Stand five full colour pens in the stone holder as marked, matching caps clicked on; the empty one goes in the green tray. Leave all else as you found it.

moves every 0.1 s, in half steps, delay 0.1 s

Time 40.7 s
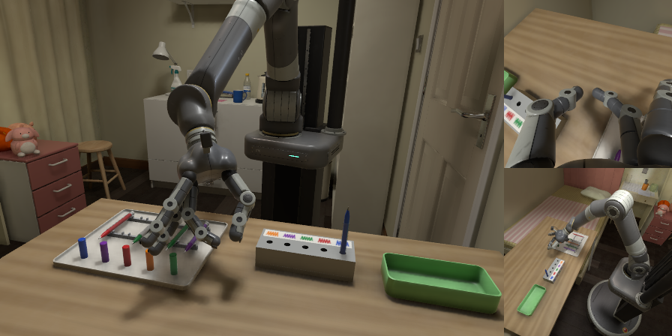C518 R487573379528570435404518477015t500479676i530622659m500518678r470622659e515458482

R400500493531510504500
R401500504532510506500
R406502518532510506500
R411502532534512505500e490536463
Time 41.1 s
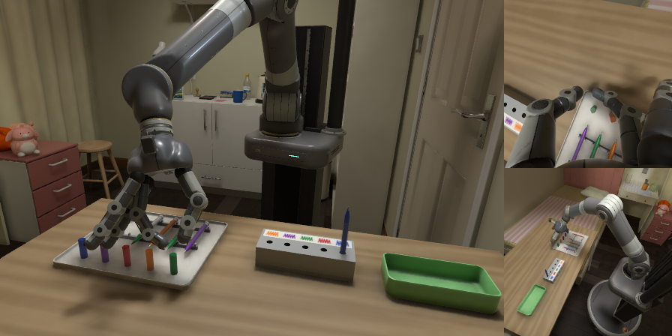C518 R463574380521587455402519491015t500479676i530622659m500518678r470622659e511467472

R415502546535512506500e492534469
R422502556533510508500e488528477
R429502566532508506500e487522482
R435504574532508506500
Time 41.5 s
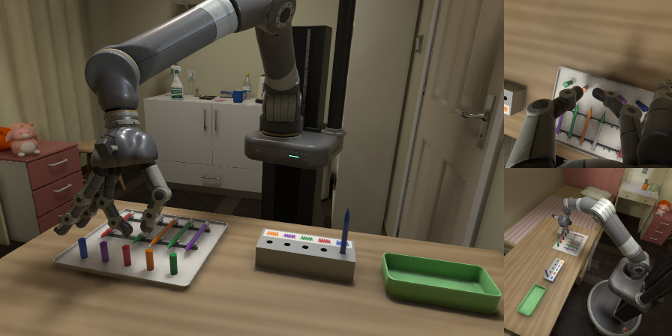C518 R445575393514596477401515503015t500479676i530622659m500518678r470622659e508473466

R440504577530508507500
R442504579530508507500
R442504579530508507500
R444508575530508507500
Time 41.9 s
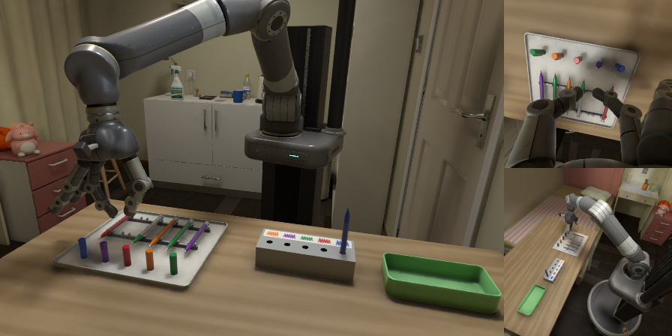C518 R431576411508600499401508513015t500479676i530622659m500518678r470622659e505477464

R452518563530510507500
R463530548529508506500
R479544528524506505500
R492548513516504505500
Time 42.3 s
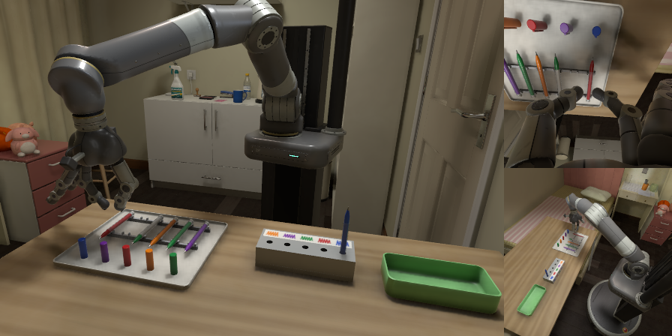C518 R422582423504598519402500521015t500479676i530622659m500518678r470622659e501485458

R498536504510502503500
R500522500506502501500
R500510500
R503504500
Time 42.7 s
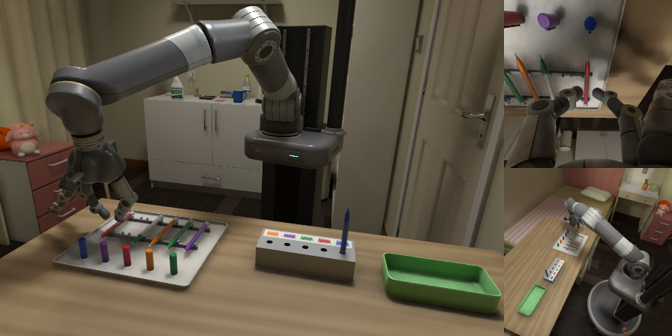C518 R422587423503597524403498522015t500479676i530622659m500518678r470622659e501490456

R503502500
hold
hold
hold
R498512501
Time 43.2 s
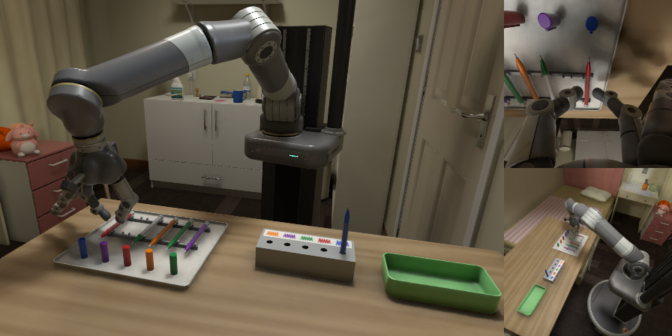C518 R422587423503597524403498522015t500479676i530622659m500518678r470622659e501490456

R500524503501500502500
R500526503e504518489
R503522500
R500516500
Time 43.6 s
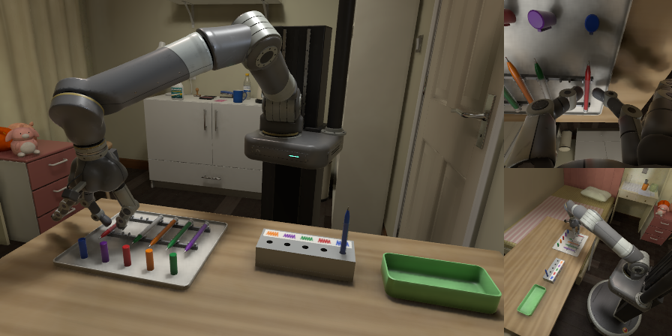C518 R422593424502597524403497522015t500479676i530622659m500518678r470622659e501493454

R498510501
hold
hold
Rt500505500i500503498m500495500r500503497
Rt500506500m500494500
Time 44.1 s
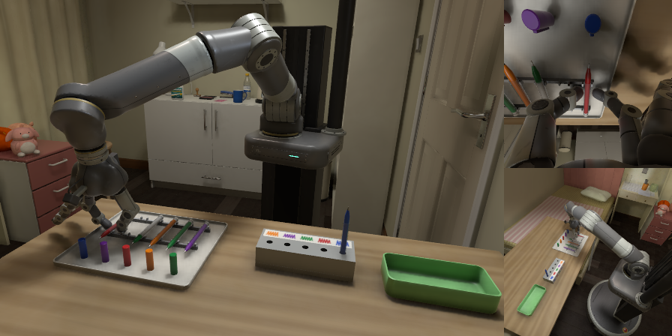C518 R422594424502597524403497522015t500479676i530622659m500518678r470622659e501494454

Rm500494500
Rt500502499m500498499r500503497
Rt500505497i500499501m500492496r500502498
Rt500509496i500493506m500485493r500498501
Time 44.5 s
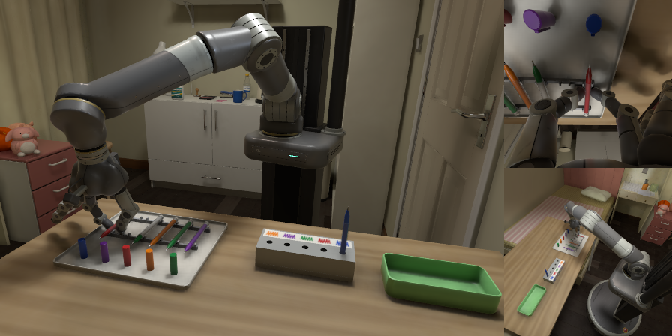C518 R422594424503597524403497522009t500482677i530624657m500514679r470621660e501494454

Rt500513495m500482492r500495504
Ri500492506r500493505
Rt500508497i500492506m500488495r500495504
Rt500505498i500492506m500493497r500497502
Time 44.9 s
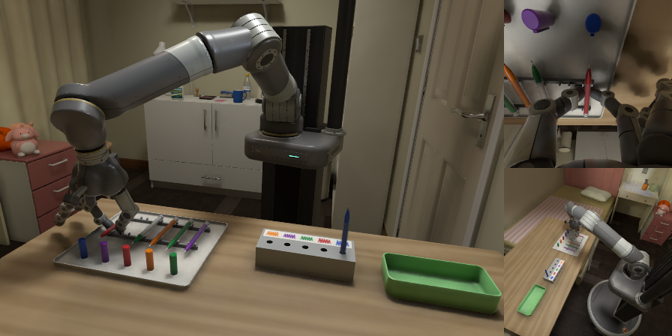C518 R422594424503597524403497522006t500483676i530617663m500513678r470612667e501494454

Ri500492505
R500498500i500492505
R500490500499500498500i500492505
R498476501495498496500i500492505
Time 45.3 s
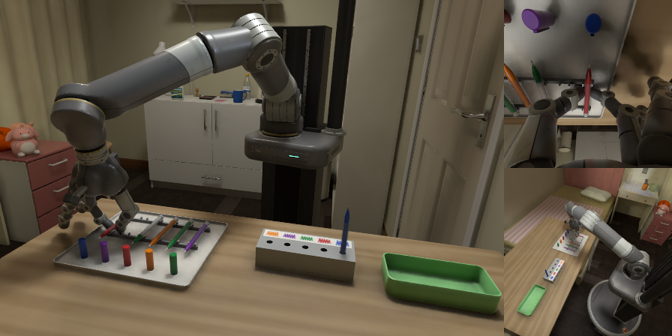C518 R422594424503597524403497522007t500483676i530606670m500513678r470606672e501493454

R498456501490496497500
R503436500488496497500
R516418498485496494500
R529414498481494492500t500506498m500491497
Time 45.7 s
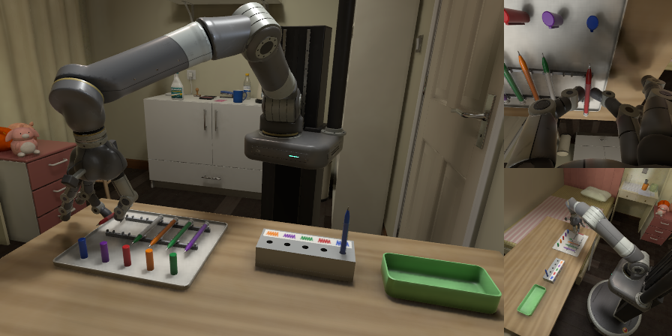C518 R423582423505599516402501520007t500483676i530600674m500513678r470606672e502482461

R541430494478492491500t500507498i500499500m500489496r500503498
R550454493476492491500t500508497m500487495
R551474492472492489500t500509497i500498500m500485494
R557484492469492488500t500510496i500497501m500484493r500502498
